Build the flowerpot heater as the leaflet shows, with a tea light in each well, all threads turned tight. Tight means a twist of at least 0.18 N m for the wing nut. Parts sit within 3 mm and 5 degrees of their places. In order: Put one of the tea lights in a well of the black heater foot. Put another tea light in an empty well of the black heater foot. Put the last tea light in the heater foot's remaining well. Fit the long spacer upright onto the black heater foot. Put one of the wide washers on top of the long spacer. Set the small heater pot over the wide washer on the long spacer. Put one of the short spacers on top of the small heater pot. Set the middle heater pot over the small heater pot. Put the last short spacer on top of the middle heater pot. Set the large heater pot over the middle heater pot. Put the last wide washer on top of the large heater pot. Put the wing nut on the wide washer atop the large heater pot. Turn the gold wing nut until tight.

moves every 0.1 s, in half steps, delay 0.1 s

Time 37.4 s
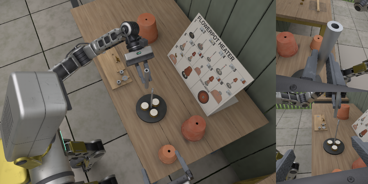C564 R511684279469535588588475541110e492719200 L504696357530548418406501466017e429712402

L518508497
L508506499500500500500
hold
hold
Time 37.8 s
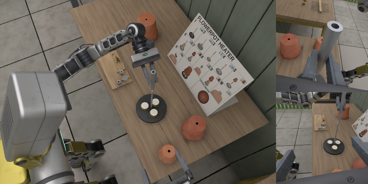C564 R511684279469535588588475541110e492719200 L509698356530548418406501465017e432711400

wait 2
L500500500
L500504500
L501508502
L501510502
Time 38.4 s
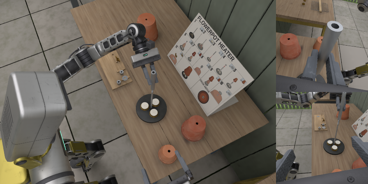C564 R511684279469535588588475541110e492719200 L509698356530549418406501466017e432711399

L500510500
L500508500
L500502500
hold
